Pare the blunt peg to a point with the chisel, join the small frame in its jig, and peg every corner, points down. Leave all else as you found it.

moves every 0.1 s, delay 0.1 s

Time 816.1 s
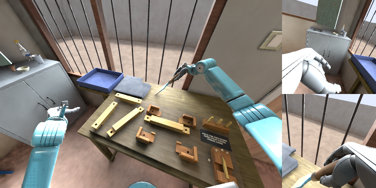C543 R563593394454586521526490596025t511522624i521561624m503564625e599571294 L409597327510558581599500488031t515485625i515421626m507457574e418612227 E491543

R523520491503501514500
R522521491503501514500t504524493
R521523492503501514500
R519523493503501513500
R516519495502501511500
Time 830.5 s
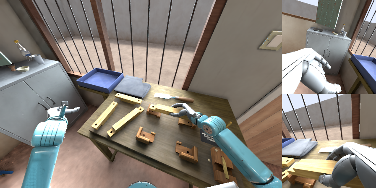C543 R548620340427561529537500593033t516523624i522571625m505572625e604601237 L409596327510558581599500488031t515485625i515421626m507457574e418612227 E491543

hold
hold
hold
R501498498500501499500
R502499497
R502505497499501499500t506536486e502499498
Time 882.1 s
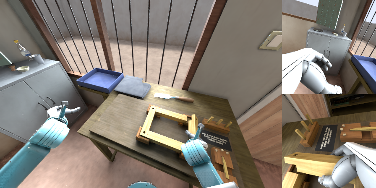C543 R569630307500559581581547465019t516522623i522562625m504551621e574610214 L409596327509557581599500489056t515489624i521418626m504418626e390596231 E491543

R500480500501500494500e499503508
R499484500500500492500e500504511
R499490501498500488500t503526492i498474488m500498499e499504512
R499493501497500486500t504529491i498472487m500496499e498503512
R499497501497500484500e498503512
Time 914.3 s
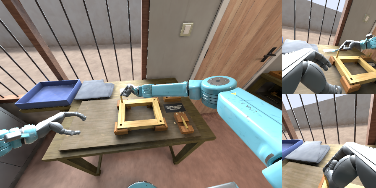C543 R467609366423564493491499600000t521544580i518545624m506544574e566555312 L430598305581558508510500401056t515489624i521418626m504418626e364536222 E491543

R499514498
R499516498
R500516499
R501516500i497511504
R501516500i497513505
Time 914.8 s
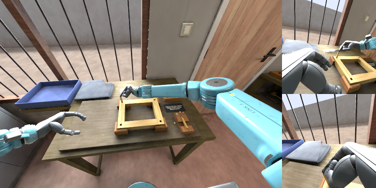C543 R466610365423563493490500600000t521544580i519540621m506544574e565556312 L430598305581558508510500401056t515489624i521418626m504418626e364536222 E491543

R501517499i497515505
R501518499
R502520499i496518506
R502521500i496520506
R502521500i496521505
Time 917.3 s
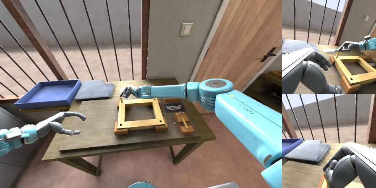C543 R466611365424564492490500600000t521544580i518548625m506544574e565556311 L430598305581558508510500401056t515489624i521418626m504418626e364536222 E491543

hold
hold
R501501499
R502502497
R502503498
R500504499
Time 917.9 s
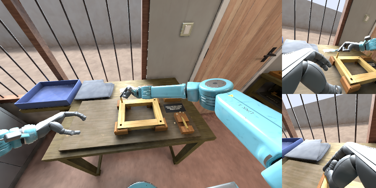C543 R466612365424564492490500600000t521544580i518548625m506544574e565557311 L430598305581558508510500401056t515489624i521418626m504418626e364536222 E491543

R500506500
R500507500i499501500
R500509500
R500511500
R500511499
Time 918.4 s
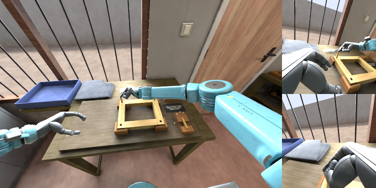C543 R466612365423564492490500600000t521544580i518545624m506544574e565558311 L430598305581558508510500401056t515489624i521418626m504418626e364536222 E491543

Ri499503501
hold
Ri499504501
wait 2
R501512499i498505502
R501514499i498506502
R502515500
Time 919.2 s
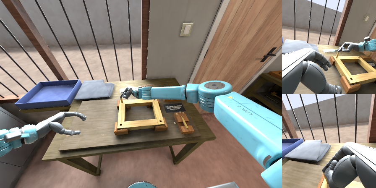C543 R466612366423563493490500600000t521543581i518544623m506544574e565559311 L430598305581558508510500401056t515489624i521418626m504418626e364536222 E491543

R502516499i498507502
R502518499i498509503
R502518499i498509503
hold
Ri497512504
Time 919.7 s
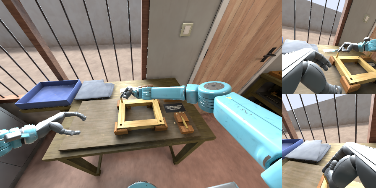C543 R466613366422563493490500600000t521543580i518542622m506544574e564559311 L430598305581558508510500401056t515489624i521418626m504418626e364536222 E491543

Ri497513504
Ri497514504
Ri497515504
R502518500499501501500
R503519501498501505500i496516504
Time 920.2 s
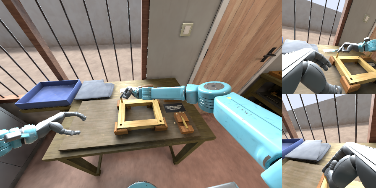C543 R466613366422562492490500599000t521543580i518544623m506544574e564559311 L430598305581558508510500401056t515489624i521418626m504418626e364536222 E491543

R504520501498501508500i496517504
R504521500498501510500
R504521500498501510500i496515504
R504521501498501509500i496515504
R504521501498501505500i496516504
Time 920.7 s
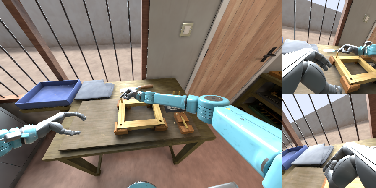C543 R466614366411545491490500600000t521544580i517546624m506544574e567571307 L430598305581558508510500401056t515489624i521418626m504418626e364536222 E491543

R504521500
R503520500
Ri497513503
Ri496514503
Ri496515503
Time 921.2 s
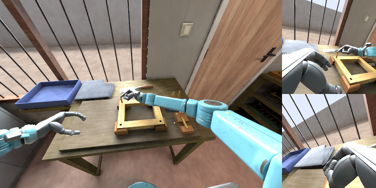C543 R466614366409540491490500600000t521544580i517548624m506544574e567575305 L430598305581558508510500401056t515489624i521418626m504418626e364536222 E491543

Ri496514504
R503520500i496515504
R504521500i496513504
R504523499
R505525499i496511503
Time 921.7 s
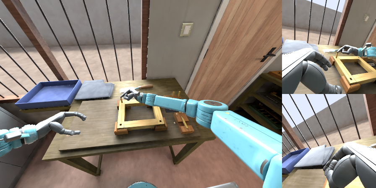C543 R466614366409540491490499600000t521544580i517549625m506544574e567576305 L430598305581558508510500401056t515489624i521418626m504418626e364536223 E491543

R505527498
R504527499i496510502
R503524500i496512502
hold
hold
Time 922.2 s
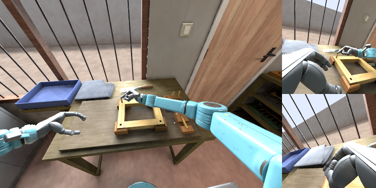C543 R467616366408539491490499600000t521544580i517548625m506544574e567577304 L430598305581558508510500401056t515489624i521418626m504418626e364536223 E491543

R505517500
R506509500
R509497501499502496500
R513485501499504497500
R519475500499507499500e525490499
R524473498500510499500i500496499e529496494
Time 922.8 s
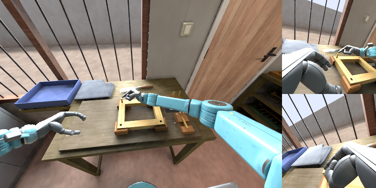C543 R470613365410543494493501600000t521544580i516556627m506544574e572575303 L430598305581558508510500401056t515489624i521418626m504418626e364536222 E491543

R531483497500514499500i501492498e530510485
R537494497500517499500i501493498e528519479
R540499497500519499500
R541499497500520500500
R541500496500520500500
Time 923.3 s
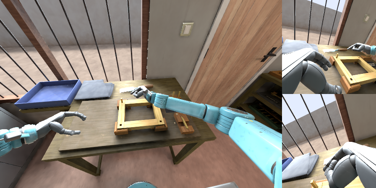C543 R487605365412544517519501598000t521544580i517548625m506544574e587579296 L430598305581558508510500401056t515489624i521418626m504418626e364536222 E491543

R541500497500520499500e517511481
R540500497500520499500e515507485
R539500497500520499500e513506486
R539501497500520499500e510506486
R539501497500520499500e508505488
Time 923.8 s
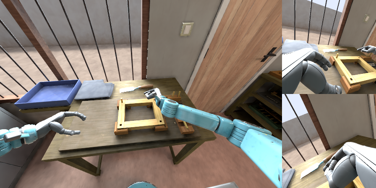C543 R509605364424545547553500585000t521544580i517548625m506544574e596585286 L430598305581558508510500401056t515489624i521418626m504418626e364536222 E491543

R539501497500520499500e507505490
R539501497500520499500e506504491
R539500498500520499500
R539500498500520499500
R539500498499520499500
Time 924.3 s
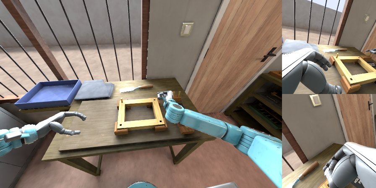C543 R531605364447546571580499560000t521544580i517548625m506544574e599587281 L430598305581558508510500401056t515489624i521418626m504418626e364536222 E491543

R538500498499520499500e501502497
R538500499500520499500e501501499
R538500499500520499500e498506496
R535500499500519499500e493513491
R530500499500516499500e489516489
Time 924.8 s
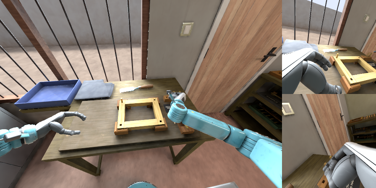C543 R552604363476547585596498528000t521544580i517548625m506544574e600589278 L430598305581558508510500401056t515489624i521418626m504418626e364536222 E491543

R522501500500512499500e491513491
R515501500500508500500e493508495
R507500500500504500500
R503500500
hold
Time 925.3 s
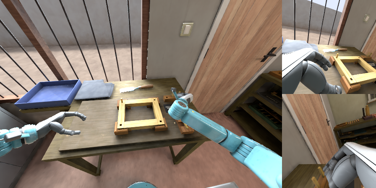C543 R563605363492548588600498510000t521544580i517548625m506544574e597594274 L430598305581558508510500401056t515489624i521418626m504418626e364536222 E491543

hold
hold
Rt499501508i499508502m500500504
Rt498492529i499527504m499501520
Rt495468543i501542503m498522542
Rt495449533i502544498m498555544
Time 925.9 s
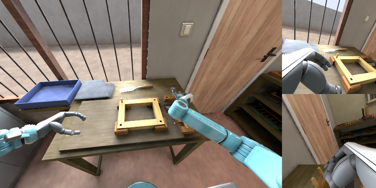C543 R564605363493548588600498509000t520542599i516565628m505543588e597594274 L430598305581558508510500401056t515489624i521418626m504418626e364536222 E491543

Rt496454515i502531496m499553529
Rt498471500i504517496m500537508
Rm500519500
hold
Rt500505501i501495501m500497500
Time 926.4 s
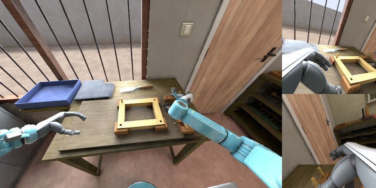C543 R564605363493547588600498509096t515489623i521605624m504604626e597594274 L430598305581558508510500401056t515489624i521418626m504418626e364536222 E491543

R500503502t500512501i500489501m500489500
R500506504t500516501i500485501m500489500e494506498
R499508506t500513500i500488500m500489500e491508497
R499508506t500512500i500489500m500488500e491508497
R500507505t500513500i500489500m500488500
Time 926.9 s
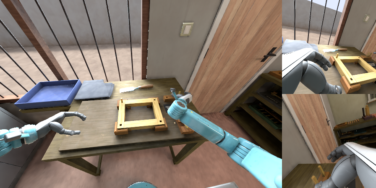C543 R563607365493548588600498509069t515506624i521588626m504591626e595596274 L430598305581558508510500401056t515489624i521418626m504418626e364536222 E491543

R500507505t500513500i500489500m500488500
R500508505t500511500i500488500m500488500
R499508506t500509500i500488500m500488500
Rt500508500i500494500m500494500
Rt500502500i500495500m500494500
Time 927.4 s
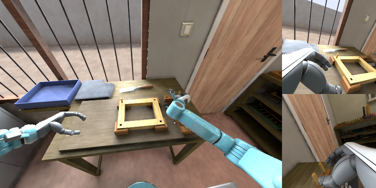C543 R563611368493548588600498509034t515522624i521570626m504572626e593598273 L430598305581558508510500401056t515489624i521418626m504418626e364536222 E491543

R500500500t500503500
Rt501503499i500495499m500497499
Rt500501500i500499500m500499500
R500502502501501500500t500501500
R499505505504501501500
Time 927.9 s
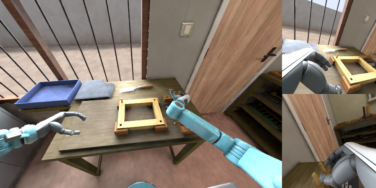C543 R563611368493548588600498509025t515527624i521566625m504568625e592598274 L430598305581558508510500401056t515489624i521418626m504418626e364536222 E491543

R498509510508500501500
R498515516512501502500e485509496
R497518520513501502500e478513496
R497517520510500502500e476512498
R498512517506500501500e479508500
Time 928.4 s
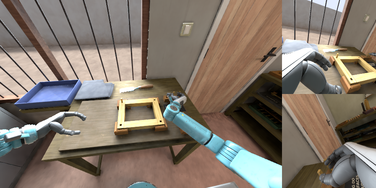C543 R562617376493532595600499508026t515527624i521567626m504568626e586601273 L430598305581558508510500401056t515489624i521418626m504418626e364536222 E491543

R499506513503500501500e484504502
R499503508e490502502
R499502504
hold
hold
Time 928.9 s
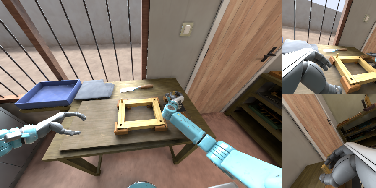C543 R562620381493528596600500508026t515527624i521567626m504568626e579604273 L430598305581558508510500401056t515489624i521418626m504418626e364536222 E491543

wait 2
Rt500502500i500497500m500497500
Rt500505500i500494500m500494500
Ri500494500
Rt500504500i500494500m500494500
Rt500504500i500494500m500494500
Rt500504500i500494500m500494500
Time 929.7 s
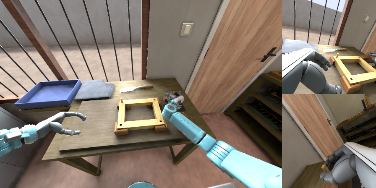C543 R562620381493528596600500508013t515532624i521560626m504561626e579604274 L430598305581558508510500401056t515489624i521418626m504418626e364536222 E491543

Rt500504500i500493499m500494499
Rt499500500i500493499m500494499
Rt500507498i500495498m500497499
Rt502516494i499491496m500496497
Rt503525490i499488494m500494496
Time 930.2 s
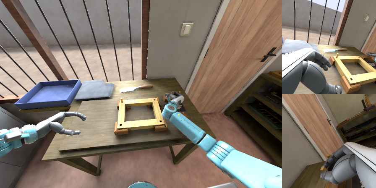C543 R562620381493528596600500508006t515533625i521553626m504555626e579604274 L430598305581558508510500401056t515489624i521418626m504418626e364536222 E491543

Rt503523491
Ri499486494m501492497
hold
hold
hold
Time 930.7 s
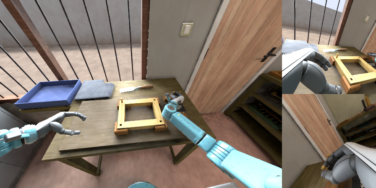C543 R562620381493528596600500508004t515535624i522554625m504556626e579604274 L430598305581558508510500401056t515489624i521418626m504418626e364536222 E491543

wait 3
R500497500
R500493500e497502498
R500486500e495504496
R500481499
R497475498500498500500
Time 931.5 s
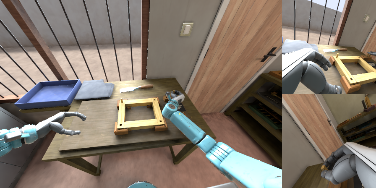C543 R562615381493528596600500508004t516535624i522554625m504556626e578604273 L430598305581558508510500401056t515489624i521418626m504418626e364536222 E491543

R493473495501496500500
R485476490501492500500
R479481485500489500500
R472490480500485500500
R467496478500482500500e516501486
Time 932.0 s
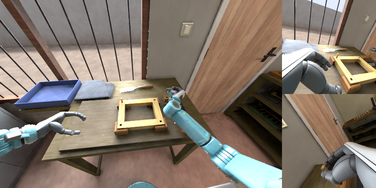C543 R554604375480528594598500521004t516535624i522554625m504556626e581605270 L430598305581558508510500401056t515489624i521418626m504418626e364536222 E491543

R465500476500481500500e517499487
R464500476500481500500e516498488
R464500476500481500500e514498489
R464500476500480500500e513498491
R464501476500480500500e513497493
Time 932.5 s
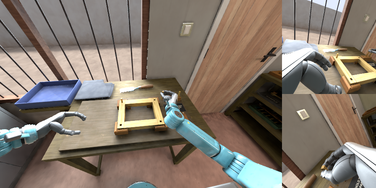C543 R534603363450528582585500552004t516535624i522554625m504556626e589604264 L430598305581558508510500401056t515489624i521418626m504418626e364536222 E491543

R464501476500480500500e511496496
R464500477500480500500e510495498
R464500477500481500500e508495501
R464500477500481500500e506495503
R463500477500480500500t504521492i497485494m500492495e505495505
